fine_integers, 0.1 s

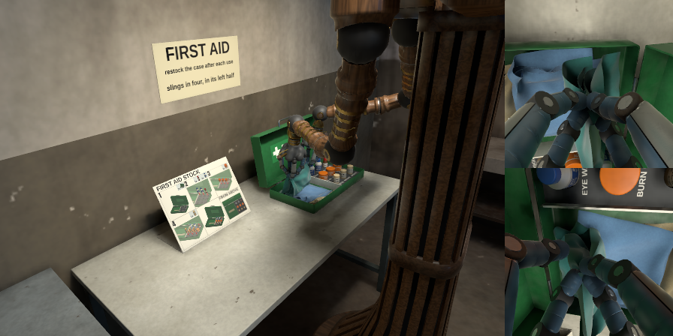R 557 -418 953, 18 5 -98, -63 78 -7, 28, tips 0 -45 179, 6 -8 178, 0 3 173, -13 -10 176. L 574 -248 953, 16 -9 -98, 77 63 7, 0, tips 0 8 179, 12 -4 179, 1 -12 177, -14 1 177. Base. Camera -231 1122 1678, 56 -73 -40, -81 -59 -5
55681,-41846,95251,-9939,27848,-162,2756,0,-4457,17909,608,-834,17841,30,259,17264,-1348,-965,17606,57350,-24788,95272,12782,26694,-123,46,0,822,17906,1157,-359,17915,63,-1184,17732,-1426,67,17692,0,0,0

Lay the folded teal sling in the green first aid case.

54297,-41631,94239,-9984,27963,-196,1253,0,-4468,17880,-2793,25,15143,-16,-1899,15563,1508,-46,15634,56070,-24583,94272,12809,26787,-154,0,0,-1616,16225,-2339,-41,15338,50,1772,15604,1544,17,15662,5,-3,-3
